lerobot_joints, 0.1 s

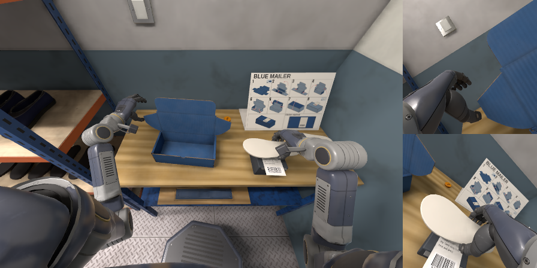R joints 55 28 -48 123 26 -92 5, 465 -237 128, 16 1 -99, 98 12 16, 60, tips 15 9 124, 21 83 125, 4 84 125, -13 84 122, -28 80 109. L joints 63 20 -31 106 49 -51 -25, 552 371 167, 67 -8 -74, -74 -6 -67, 71, tips 14 -4 125, 21 -89 125, 4 -90 125, -13 -90 122, -27 -91 108. Torso joints 532. Base. Camera 109 13 588, 63 11 -77, 17 -99 0
{"right_j1.pos": 55.2, "right_j2.pos": 28.2, "right_j3.pos": -48.4, "right_j4.pos": 123.0, "right_j5.pos": 26.3, "right_j6.pos": -92.2, "right_j7.pos": 4.5, "right_grip.pos": 62, "right_thumb_x.pos": 15.4, "right_thumb_y.pos": 8.6, "right_thumb_z.pos": 124.4, "right_index_x.pos": 21.0, "right_index_y.pos": 82.9, "right_index_z.pos": 125.3, "right_middle_x.pos": 3.7, "right_middle_y.pos": 83.6, "right_middle_z.pos": 125.3, "right_ring_x.pos": -12.8, "right_ring_y.pos": 83.9, "right_ring_z.pos": 121.7, "right_little_x.pos": -27.5, "right_little_y.pos": 80.1, "right_little_z.pos": 109.3, "left_j1.pos": 62.8, "left_j2.pos": 19.9, "left_j3.pos": -31.1, "left_j4.pos": 106.2, "left_j5.pos": 48.8, "left_j6.pos": -51.2, "left_j7.pos": -24.7, "left_grip.pos": 73, "left_thumb_x.pos": 14.4, "left_thumb_y.pos": -4.0, "left_thumb_z.pos": 124.9, "left_index_x.pos": 21.3, "left_index_y.pos": -89.5, "left_index_z.pos": 125.4, "left_middle_x.pos": 3.9, "left_middle_y.pos": -89.7, "left_middle_z.pos": 125.1, "left_ring_x.pos": -12.7, "left_ring_y.pos": -90.0, "left_ring_z.pos": 121.6, "left_little_x.pos": -27.3, "left_little_y.pos": -91.5, "left_little_z.pos": 108.4, "t1.pos": 531.7, "forward.pos": 0.0, "left.pos": 0.0, "turn_left.pos": 0.0}

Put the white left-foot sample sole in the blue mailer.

{"right_j1.pos": 47.4, "right_j2.pos": 25.1, "right_j3.pos": -53.3, "right_j4.pos": 126.9, "right_j5.pos": 14.8, "right_j6.pos": -92.8, "right_j7.pos": 14.6, "right_grip.pos": 47, "right_thumb_x.pos": 14.8, "right_thumb_y.pos": 28.6, "right_thumb_z.pos": 122.4, "right_index_x.pos": 20.8, "right_index_y.pos": 71.1, "right_index_z.pos": 124.3, "right_middle_x.pos": 4.0, "right_middle_y.pos": 77.2, "right_middle_z.pos": 124.4, "right_ring_x.pos": -12.7, "right_ring_y.pos": 80.6, "right_ring_z.pos": 121.6, "right_little_x.pos": -27.5, "right_little_y.pos": 79.9, "right_little_z.pos": 109.3, "left_j1.pos": 62.9, "left_j2.pos": 19.7, "left_j3.pos": -31.2, "left_j4.pos": 106.1, "left_j5.pos": 48.9, "left_j6.pos": -51.0, "left_j7.pos": -25.0, "left_grip.pos": 73, "left_thumb_x.pos": 14.5, "left_thumb_y.pos": -4.1, "left_thumb_z.pos": 124.9, "left_index_x.pos": 21.3, "left_index_y.pos": -89.1, "left_index_z.pos": 125.0, "left_middle_x.pos": 3.9, "left_middle_y.pos": -89.7, "left_middle_z.pos": 125.0, "left_ring_x.pos": -12.7, "left_ring_y.pos": -90.2, "left_ring_z.pos": 121.6, "left_little_x.pos": -27.2, "left_little_y.pos": -91.7, "left_little_z.pos": 108.7, "t1.pos": 532.5, "forward.pos": 0.0, "left.pos": 0.0, "turn_left.pos": 0.0}
